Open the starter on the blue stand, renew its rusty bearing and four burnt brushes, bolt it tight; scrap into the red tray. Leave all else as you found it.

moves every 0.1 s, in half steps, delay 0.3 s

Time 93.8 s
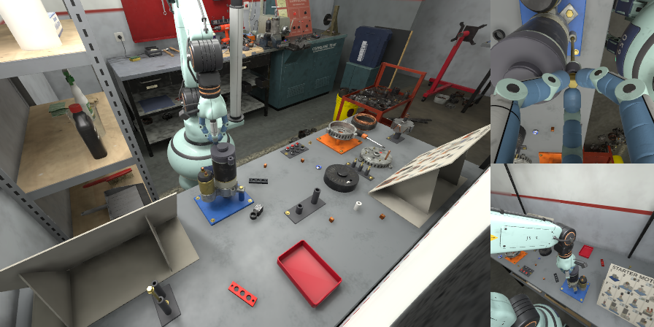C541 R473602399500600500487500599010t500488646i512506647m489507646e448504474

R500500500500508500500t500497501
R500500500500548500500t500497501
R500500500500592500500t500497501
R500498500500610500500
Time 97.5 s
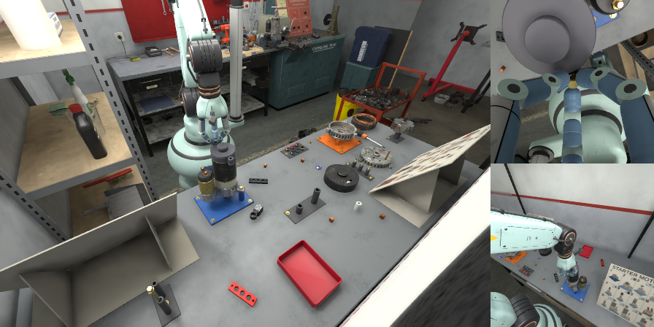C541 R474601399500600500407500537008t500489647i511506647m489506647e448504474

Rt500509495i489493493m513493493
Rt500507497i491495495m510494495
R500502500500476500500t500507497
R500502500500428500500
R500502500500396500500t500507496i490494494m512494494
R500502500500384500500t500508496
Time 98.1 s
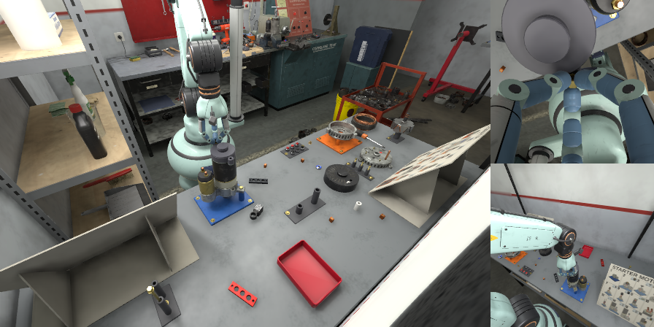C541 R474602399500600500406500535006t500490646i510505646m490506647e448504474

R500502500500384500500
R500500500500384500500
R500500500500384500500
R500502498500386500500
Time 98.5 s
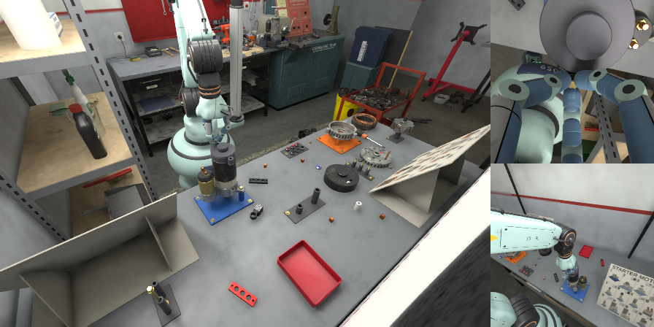C541 R474602399500600500408500461006t500490646i510506646m490505647e448504474

R500502498500386500500
R500500498500386500500
R500500498500384500500
R500502498500386500500
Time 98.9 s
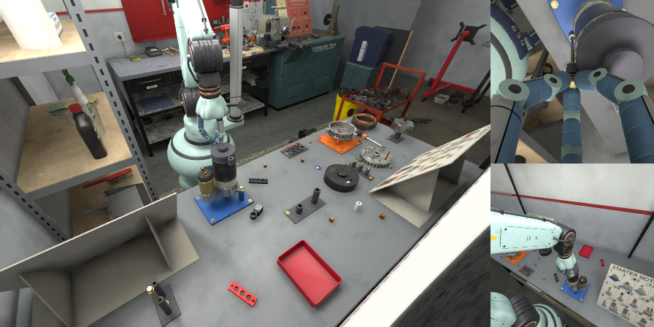C541 R474602399500600500471500404006t500490646i510505646m490505647e448504474

R500502498500386500500
R500502498500386500500
R500502498500384500500
R500502498500384500500
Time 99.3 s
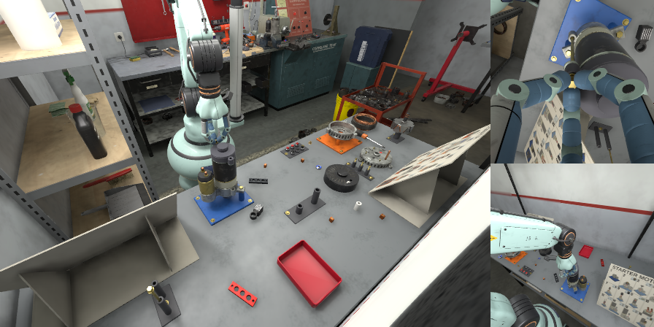C541 R473602399500600500555500416006t500490646i510505646m490505647e448504474

R500502498500384500500
R502502499500384500500
R502502500500384500500
R500502500500386500500m511496494
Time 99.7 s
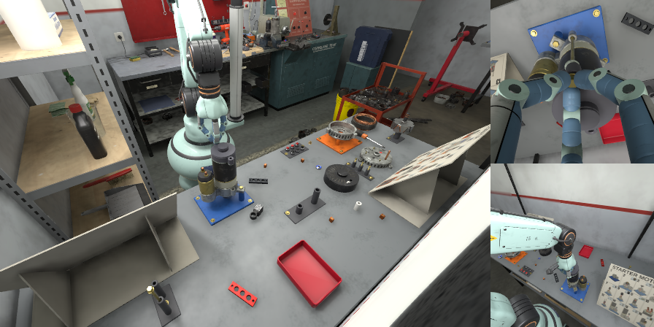C541 R473602399500600500599500488006t500490646i510505646m490505647e448504475

R500502500500386500500
R502502500500384500500
R500502500500384500500
R500502500500386500500
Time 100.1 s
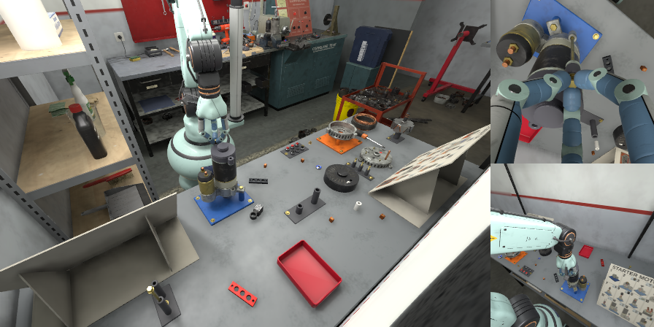C541 R473602399500600500573500568006t500490646i510505646m490505647e448504475

R502502500500410500500
R500502500500456500500
hold
hold
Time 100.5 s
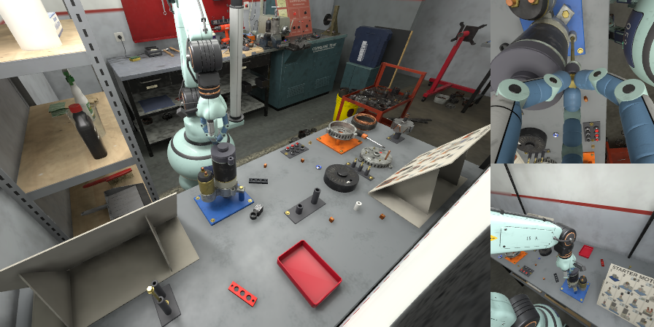C541 R473602399500600500497500600006t500490646i510505646m491506646e448504475

Rt500506497i493495496m508496496
Rt500502499i497498499m503499499
Rt500499500i501501500m499501500
Rt500497500i503502500m497502500
Rt500495500i504503500m496503500
Rt500493500i505503500m495503500
Rt500493500i503502500m497502500
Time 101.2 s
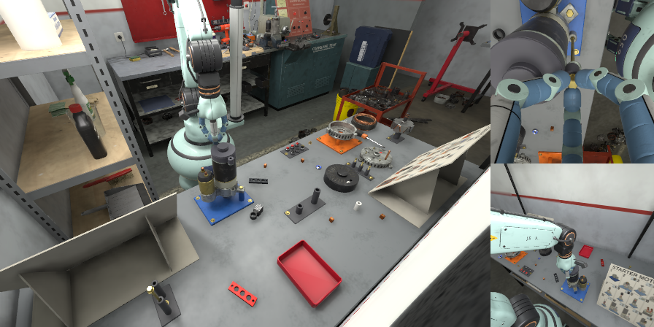C541 R473602399500600500486500599008t500489647i511506646m489506647e448504475

Rt500494501i501501500
R500500500500508500500t500496501
R500500500500548500500
R500498500500592500500
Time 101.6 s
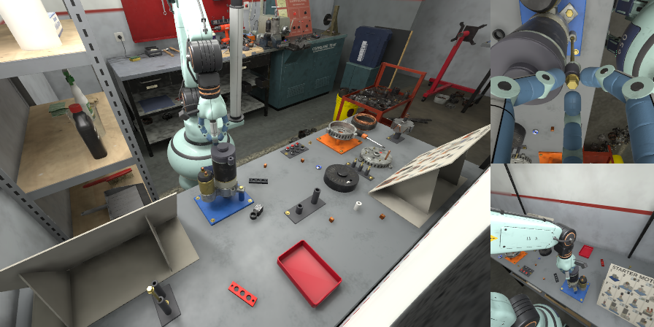C541 R473602399500600500487500599019t500483646i515509646m485509647e448504474

R500498500500612500500
R500498500500616500500t500501500
R500498500500614500500t500502500
R500498500500614500500
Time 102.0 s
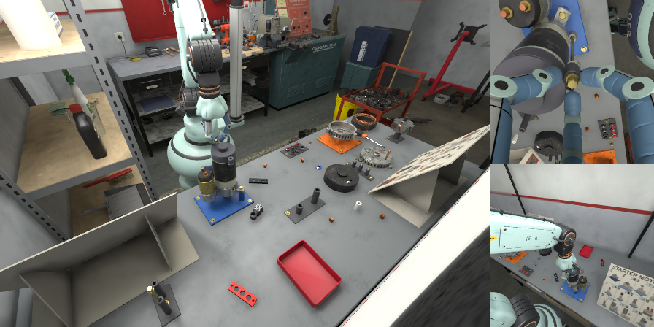C541 R473601399500600500533500595021t500480647i515509646m485509647e448504475

R500500500500616500500t500502500
R500500498500616500500
R500500498500614500500m499499500
R500500500500614500500
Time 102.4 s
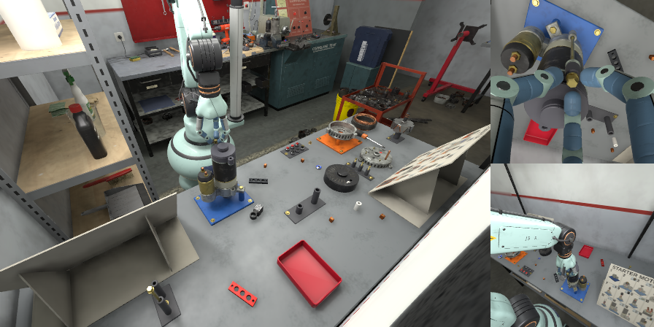C541 R473601399500600500593500536020t500482647i515509646m485509647e448504475

R500502500500616500500
R500500500500614498500
R500500500500614498500
R500500500500616500500
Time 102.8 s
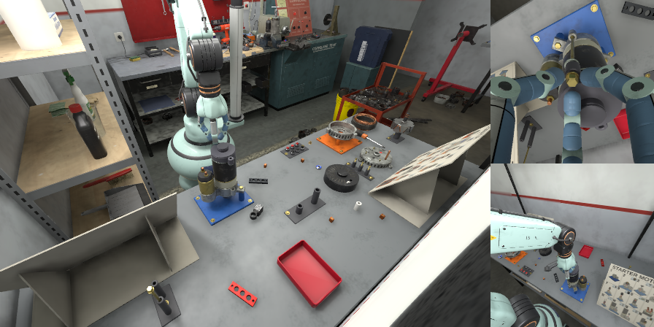C541 R473601399500600500587500451019t500483647i515509646m485509646e448504475

R500500500500614500500
R500500500500616500500
R500500500500616500500
R500500500500614500500
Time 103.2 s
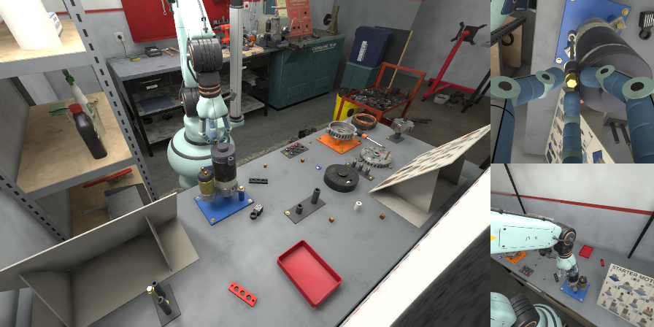C541 R473601399500600500520500402019t500483647i515509646m485508646e448504475

R500500500500616500500
R500502500500614500500
R500502500500614500500
R500502500500616500500
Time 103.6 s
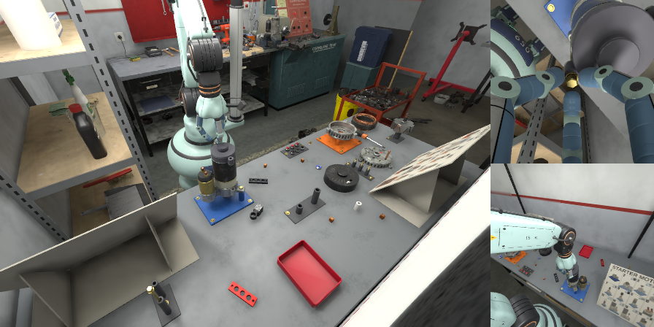C541 R473601399500600500437500422018t500483647i514508646m485508646e448504475

R500502500500616500500
R500502500500606500500
R500502500500566500500
R500502500500524500500
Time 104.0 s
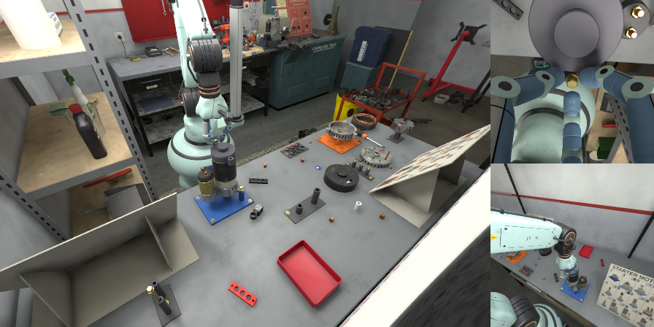C541 R473601399500600500400500499018t500483647i515509646m485508646e448504474

hold
hold
Rt500505500i497498500m504498500
hold
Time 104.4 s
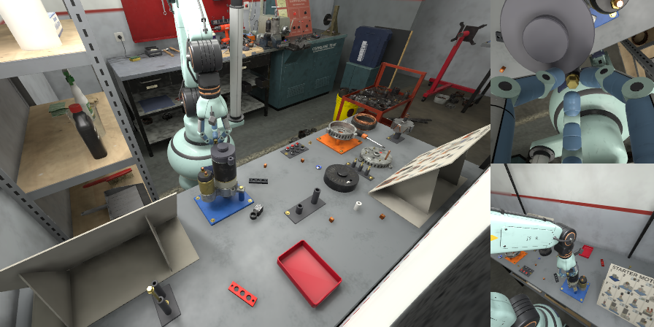C541 R474602399500600500407500538018t500483646i515509646m485508646e448504474

Ri496498500m504498500
Rt500505500i496498500m504498500
Ri496498500m504498500
Rt500499500i496498500m501500500
Rt500502498i497498498m504498497
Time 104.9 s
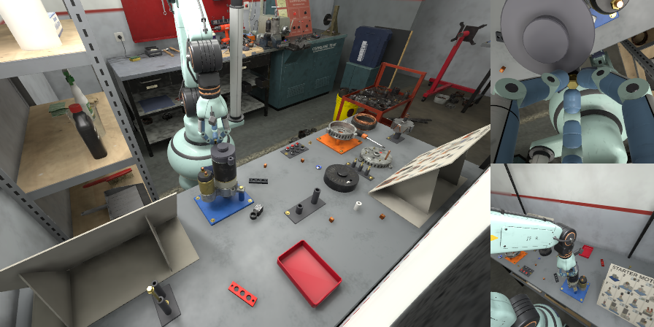C541 R474602399500600500407500538010t500488646i512507646m488507647e448504474

Rt500506497i493496495m508495495
Rt500509495i490494493m511493493
Rt500509496m511494494
R500500500500474500500
R500500500500428500500
R500500500500398500500
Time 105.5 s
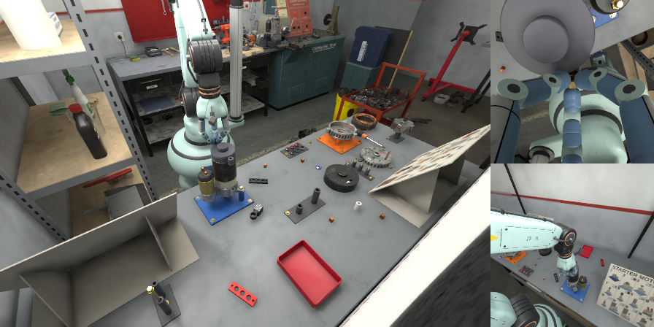C541 R474602399500600500407500538006t500490646i510506646m490506646e448504474

R500500500500388500500
R500500500500386500500
R500500500500384500500
R500500500500384500500
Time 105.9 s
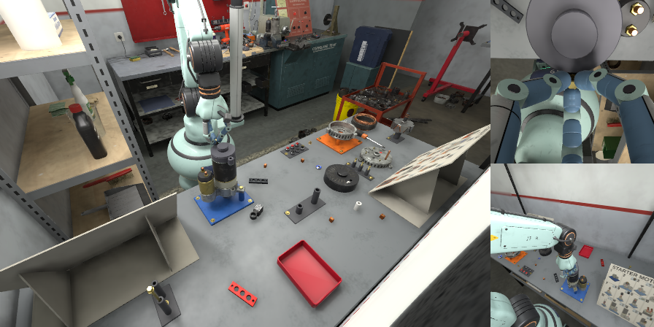C541 R474602399500600500402500482006t500490646i509506646m490506646e448504474

R500500500500386500500
R499500498500386500500
R500500498500384500500
R500500498500384500500
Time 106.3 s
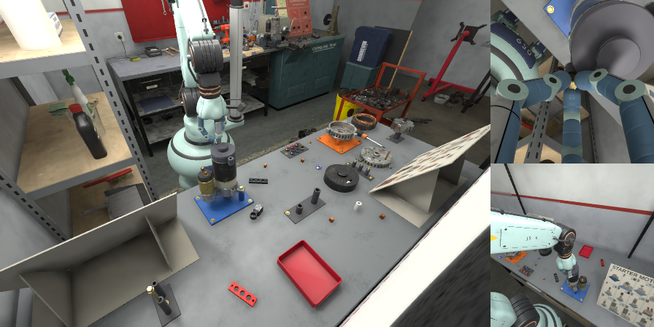C541 R474602399500600500451500413006t500490646i509506646m490505646e448504474

R500500498500384500500
R500500498500384500500
R500500498500384500500
R500500498500384500500
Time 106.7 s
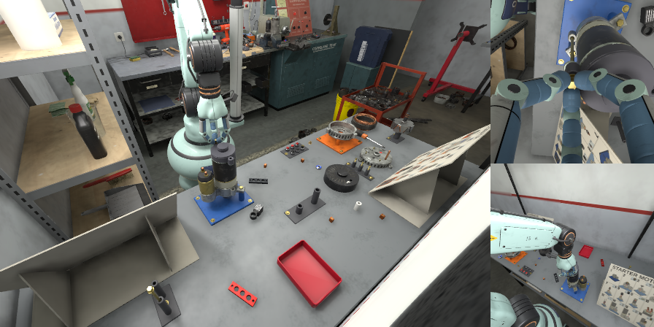C541 R473602399500600500535500406006t500489646i509505646m490505646e448504474

R500500498500386500500
R500500498500386500500
R500500498500384500500
R500500498500384500500
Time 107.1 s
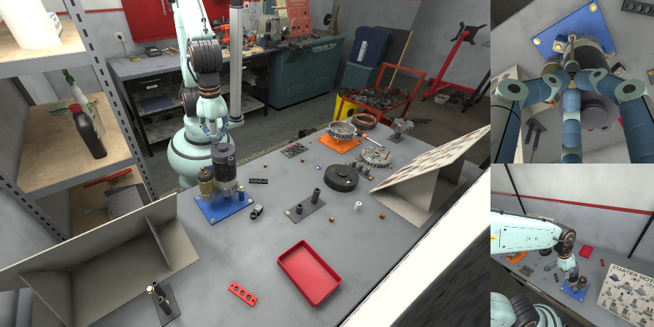C541 R473602399500600500594500467006t500489646i510505646m490505646e448504475

R502500500500384500500
R502500500500384500500
R500500500500384500500
R500500500500386500500
